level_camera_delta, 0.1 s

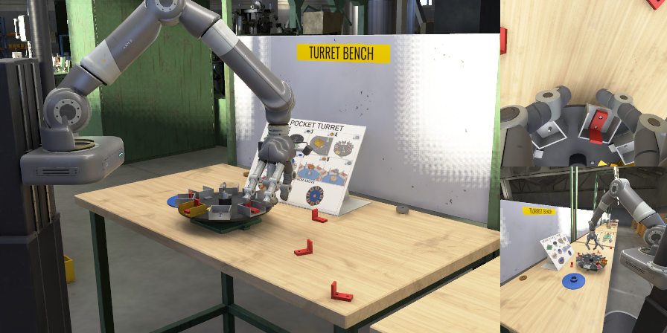R 70 476 1643, -1 100 -4, -55 -4 -83, 31, tips 0 -28 175, 30 122 159, 0 26 178, -30 124 157. Base. Camera 1450, -1 23 97, 100 3 0

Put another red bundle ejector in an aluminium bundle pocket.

R543507531499509497501t500500500i500503497m500501499r500500500 B500500500
